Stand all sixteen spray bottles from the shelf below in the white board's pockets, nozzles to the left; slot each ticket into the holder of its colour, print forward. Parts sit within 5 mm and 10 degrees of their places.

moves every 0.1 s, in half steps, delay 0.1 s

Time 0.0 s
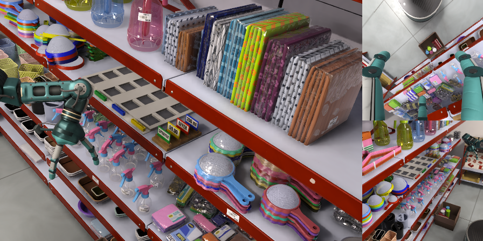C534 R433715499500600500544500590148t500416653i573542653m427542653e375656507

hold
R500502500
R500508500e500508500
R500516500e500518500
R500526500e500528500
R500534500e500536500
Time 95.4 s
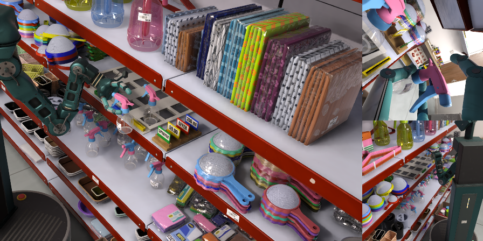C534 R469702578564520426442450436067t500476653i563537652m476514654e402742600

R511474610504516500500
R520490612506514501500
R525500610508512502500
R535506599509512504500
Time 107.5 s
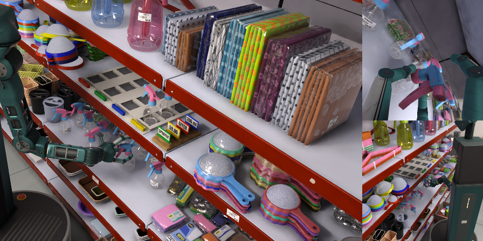C534 R471790611582526551556452433066t500475652i563537652m478513654e368757573

R481464447499540502500
R480464444499540502500
R483464443500540500500
R481464442500540500500
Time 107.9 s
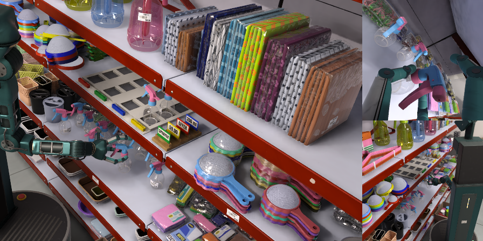C534 R468783599593527525536452420066t500475652i563537652m478513654e354757574

R481462442499540502500
R483458443499540502500
R483456443500540500500
R485448444501538498500
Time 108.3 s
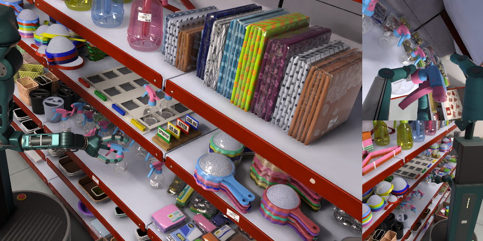C534 R464774586596529498512452413066t500475652i563537652m478513654e345756574

R486440447499538497500
R489426450498540495500
R489418453498540495500
R491410458497540492500
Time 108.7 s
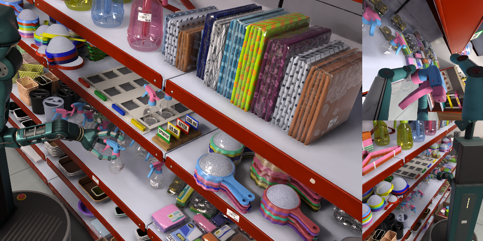C534 R461760574592526472487451414066t500475652i563537652m478513654e342755573

R494406466495540491500
R500406478494538490500
R504408487492538489500
R512406499489538490500
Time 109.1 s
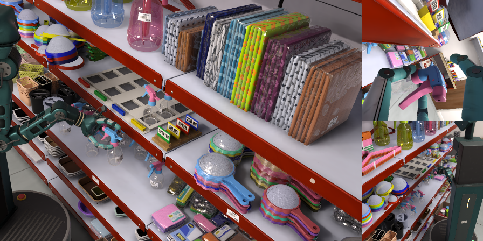C534 R461740568583518447461450423066t500475652i563537652m478513654e353757571

R514402511490538493500
R514398527494532495500
R509396537495526497500
R503398548497518501500
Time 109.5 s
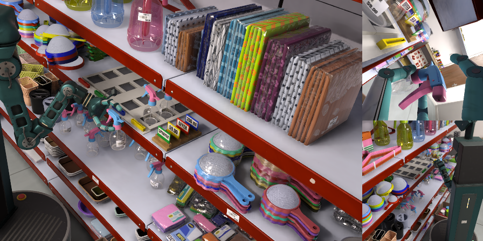C534 R463719573569512429443448436066t500475652i563537652m478513654e377755583

R502402556501512503500
R506414570504506502500
R513428584505502503500
R523448595505500503500
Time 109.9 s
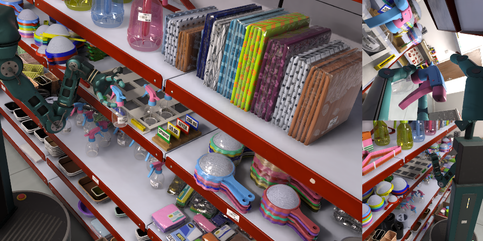C534 R464701587565515425441448438066t500475652i563537652m478513654e396744602

R532464600507498503500
R543482600507496503500
R550492599509496504500
R559502595509494504500
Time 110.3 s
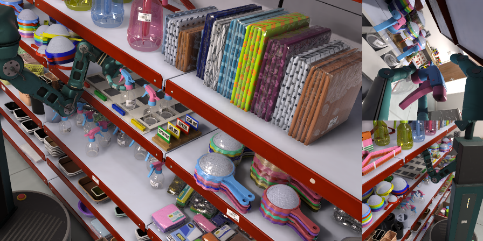C534 R472696608565520427443450435066t500475652i563537652m478513654e402734616

R568506590509494504500
R578508582508494502500
R587506573508494502500
R595506557505494503500
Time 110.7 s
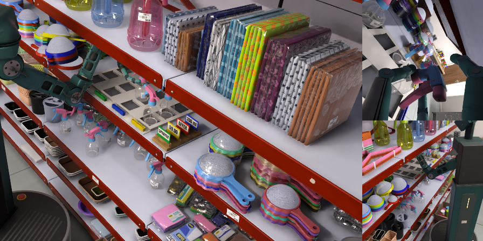C534 R487698625567526430446452431066t500475652i563537652m478513654e408724622

R604506537504492502500
R610506511
R612506485499494497500
R604506468497494496500
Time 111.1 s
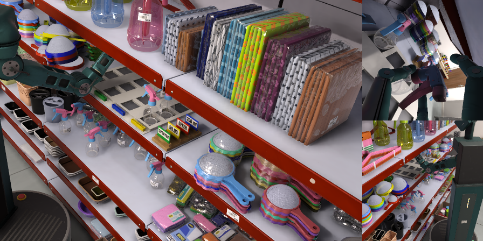C534 R509698630568526432448452429066t500475652i563537652m478513654e419713622

R592508462497494496500
R572510466499494497500
R552512474
R530510483
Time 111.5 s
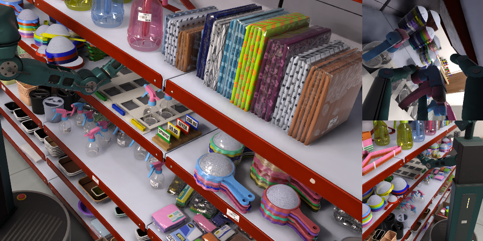C534 R524700623571524434449452428066t500475652i563537652m478513654e426708616

hold
hold
R501500498
hold
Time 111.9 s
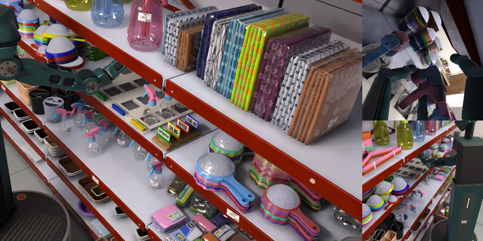C534 R526701622571524434449452428066t500475652i563537652m478513654e426708616

R500506500497502501500
R497516501497506501500
R497522501498508499500
R498524499500506500500
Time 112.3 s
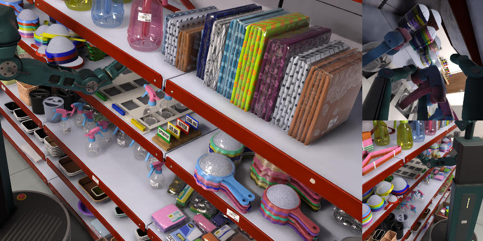C534 R526703622569524431447451430066t500475652i563537652m478513654e426707616

R498520499
R498516499
R502510496
R505504494
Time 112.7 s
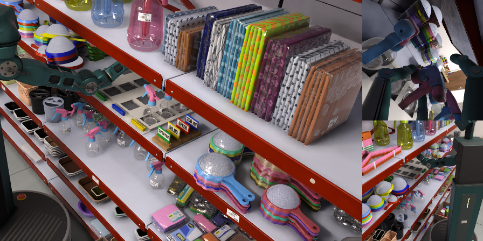C534 R525707622568524431446451431066t500475652i563537652m478513654e425708616

R507504495
hold
R500502500500502500500
hold
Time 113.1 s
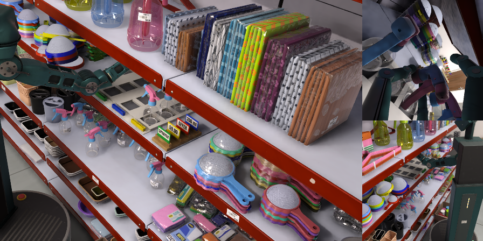C534 R526707621568524430446451431066t500475652i563537652m478513654e426708616

hold
Rt500495500m498501500
Rt500494499m496502499
Rt500496498
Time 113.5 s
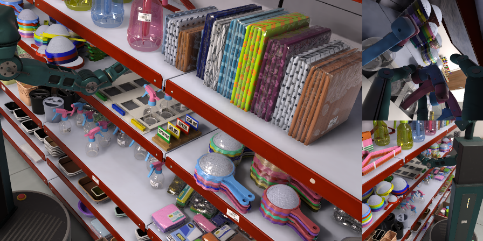C534 R526707621567524430446451431069t500472652i563537652m476514654e426708616

Rt500494499m496502499
Rt500491500m494503500
Rt500490502
Rm495503499
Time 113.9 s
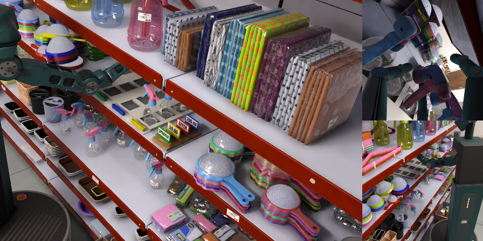C534 R526707621567524430446451431080t500463651i563537652m471517654e426708616

Rm496502499
Rm496503499
Rm496502500
hold
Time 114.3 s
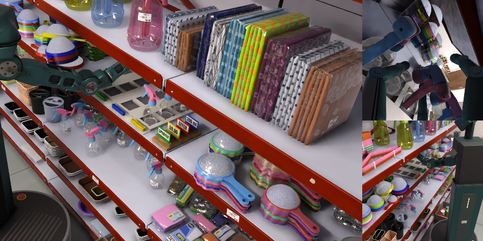C534 R526707621567524430446451431085t500460652i563537652m466519653e426708616

hold
R486488515502496501500
R466476533504490502500
R441466545505486503500
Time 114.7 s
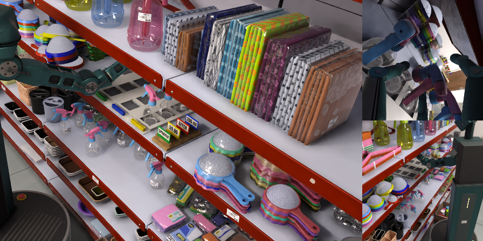C534 R523705625569525433449452429086t500460652i563537652m465520653e424709617

R418462541505482503500
R402470519504478502500
R395484492504476502500
R396498463504478502500
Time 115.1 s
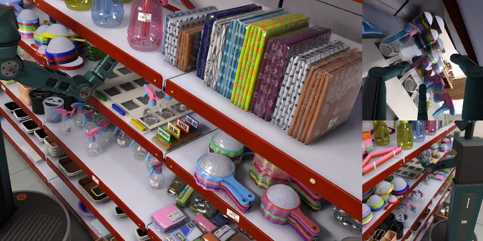C534 R505699630579528445461454420086t500460652i563537652m465520653e416721617

R400508445502478501500
R406516433500478500500
R413520423501478503500
R427524412500478504500
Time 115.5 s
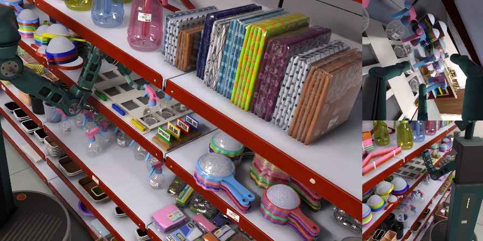C534 R485702617587529460476455414086t500460652i563537652m465520653e407736607

R442528403500478504500
R467538398501476507500
R493544395499476511500
R511546390497474510500
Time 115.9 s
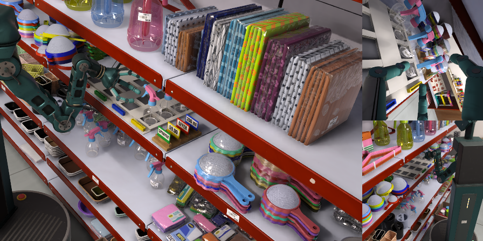C534 R478709598591533476494454411086t500460652i563537652m465520653e404744589

R515542390498472508500
R499538391500472504500
R478536398499472502500
R455544418501474498500
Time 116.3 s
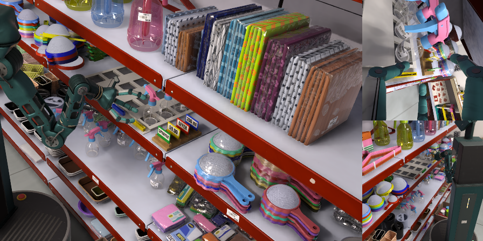C534 R477717576593536495513453413086t500460652i563537652m465520653e399748568

R442558441502478496500
R439576470503482495500
R442590496500484496500
R453598519500486496500
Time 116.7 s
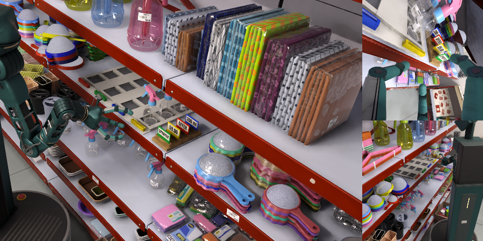C534 R465732569594533509524454415086t500460652i563537652m465520653e377755566

R463602531502488496500
R467604535503488495500
R468604538503488495500
R471602542502488496500
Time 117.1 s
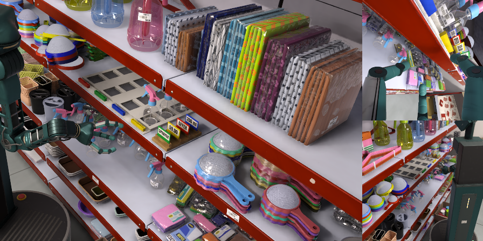C534 R458753576594529518530454416086t500460652i563537652m465520653e355757576

R477598549502486496500
R488592561502482496500
R501584572501482498500
R512574581499480497500
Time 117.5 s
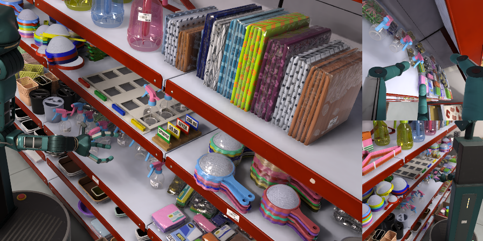C534 R455772589592526529538454420086t500460652i563537652m465520653e346756578

R518566586499478497500
R525560592499478497500
R530554594498478499500
R531552597500478500500
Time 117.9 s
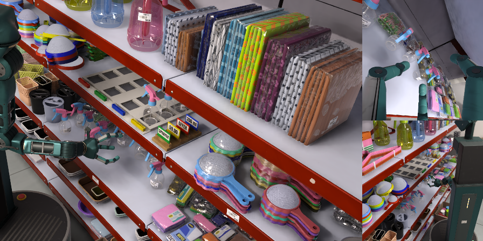C534 R460786608587525542549452427086t500460652i563537652m465520653e352757574

R530550594500480500500
R527544586498482499500
R525536577498484499500
R520528561500486500500
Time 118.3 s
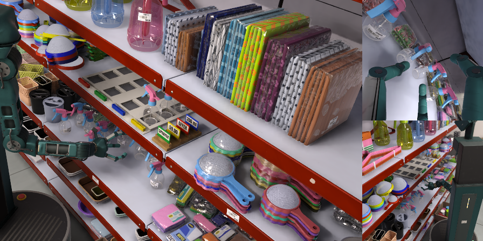C534 R465795626582524552557451434086t500460652i563537652m465520653e364757574

R514520545500490500500
R508510524
hold
hold
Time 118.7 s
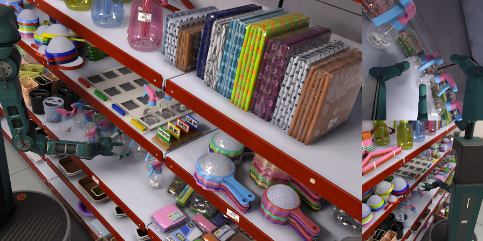C534 R467798632579524556560451436086t500460652i563537652m465520653e370757575

hold
R520500510500496500500
R538500523500494500500
R555500533
R556500536
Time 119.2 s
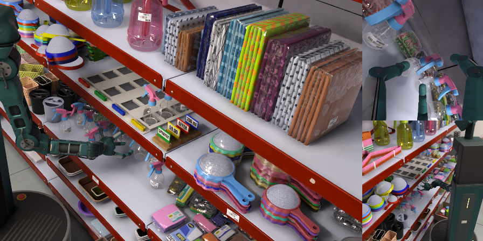C534 R472798635578524558561451438086t500460652i563537652m465520653e378755577

R552498534
R543500530
R536500522
R523500516
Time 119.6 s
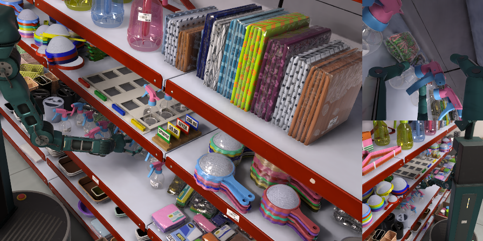C534 R482798642578524558561451438086t500460652i563537652m465520653e389752581

R512500508
R504500502500498500500
hold
R500500500
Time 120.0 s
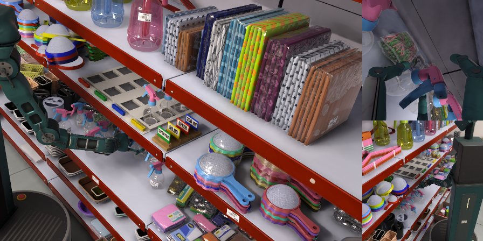C534 R485798643578524558562451438086t500460652i563537652m465520653e392751582

Rt500508500m505497500
Rt500507501m503498501
Rt500507501m503498501
Rt500507500m503498501
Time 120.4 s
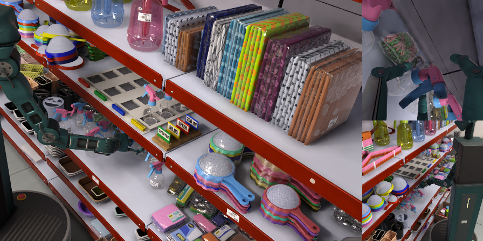C534 R485798644577524558562451438080t500466653i563537652m468518653e392751582

Rt500508499m504498500
Rm505497500
Rm505497500
Rm505497500
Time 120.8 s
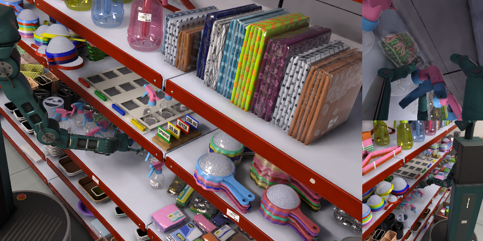C534 R485798644577524558562451438071t500474652i563537652m472516654e392751582

Rm505497500
Rm506497499
Rm506497499
Rt500501500m506496498
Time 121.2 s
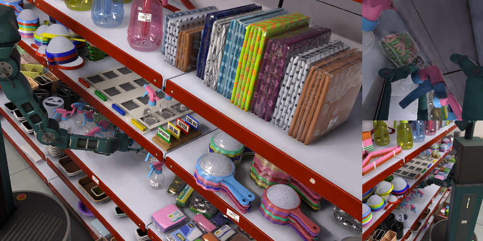C534 R485798644577524558562451438068t500474652i563537652m477513654e392751582

Rt500502500m507496498
R500496496500502500500t500503500
R493486479500508500500t500505500
R483472456500516500500t500506499
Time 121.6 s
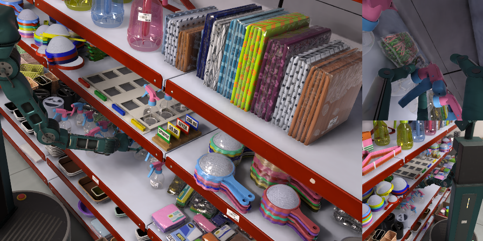C534 R485798643578524558561451438067t500473653i563537652m479512654e390752581

R474460430500526500500t500508498
R467454411500532500500
R464456400500536500500
R465458399501538498500
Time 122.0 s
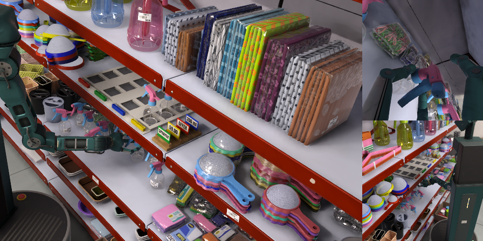C534 R479790627587525542549452428066t500475653i563537652m478513654e371757576

R463462398500540500500
R462462399500540500500
R460462399500540500500
R462460399500540500500
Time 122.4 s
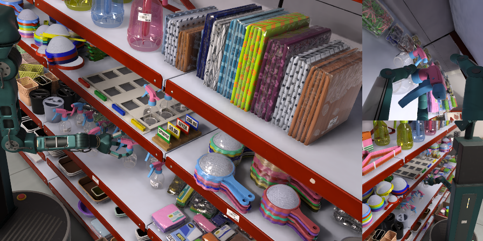C534 R471782605595526516527452417066t500475653i563537652m478513654e354757573

R464458400499540502500
R469452403497542501500
R473440409498542499500
R479426419498542499500
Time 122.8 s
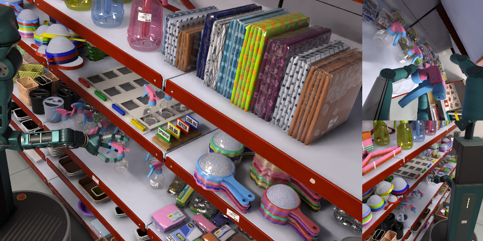C534 R464773584596527488503451413066t500475653i563537652m478513654e343755573

R485410435499540497500
R489400450496540494500
R497396465495540491500
R502398477494540490500
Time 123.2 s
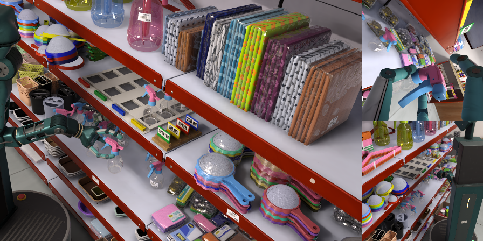C534 R460754570589524462478450416066t500475653i563537652m478513654e345756572

R508400488492540489500
R511402501491540491500
R514398518491538491500
R513392533492534494500
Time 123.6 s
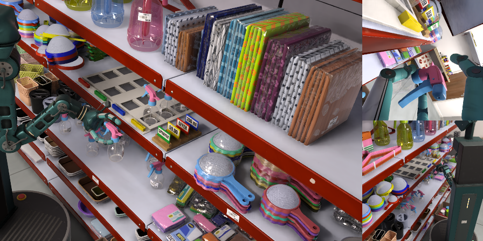C534 R462733568576516438453448429066t500476653i563537652m477513654e365757575

R508390544496524498500
R502394552499516502500
R501400563501508503500
R505410573503504504500
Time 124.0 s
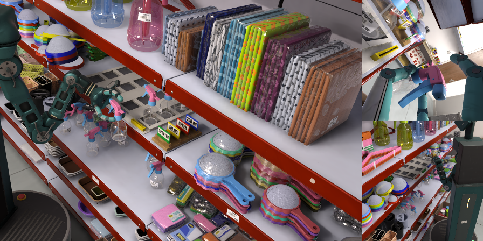C534 R463711577566514426442447438066t500476653i563537652m477513654e390750594

R516430587505500503500
R527452600505498503500
R540472606506498501500
R547484605506498501500
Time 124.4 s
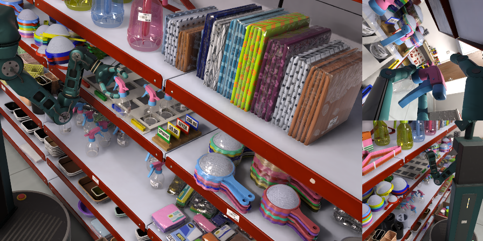C534 R466698596566518427443448436066t500476653i563537652m477513654e400738611

R555492602506496501500
R561496600505496503500
R569500597505494503500
R572504595505494503500
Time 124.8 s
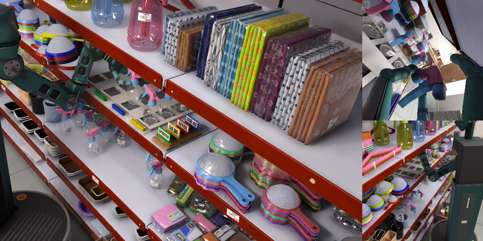C534 R478696618566522428444450434066t500476653i563537652m477513654e405728621

R576508590504492500500
R578512587503492499500
R573516579502492501500
R565518569502494501500
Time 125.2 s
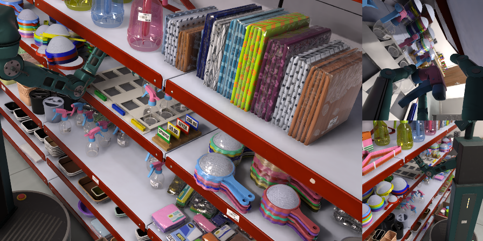C534 R493697636568523431447451431066t500476653i563537652m477513654e411716627

R551520551503494499500
R538518536503494499500
R521512517
R509506504
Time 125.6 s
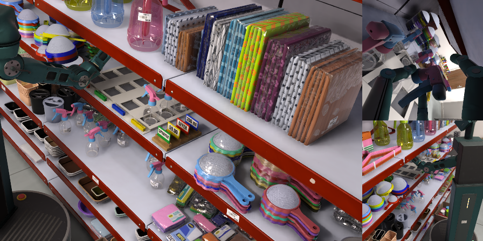C534 R503700647570524433448452429066t500476653i563537652m477513654e413709630

hold
hold
R500500500
R497504501
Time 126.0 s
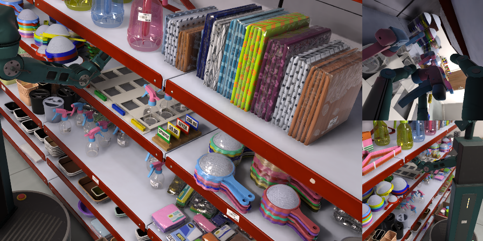C534 R503701647571524433449452429066t500476653i563537652m477513654e413709630

R495512502499498502500
R495520502
R497524501499498502500
R497522501
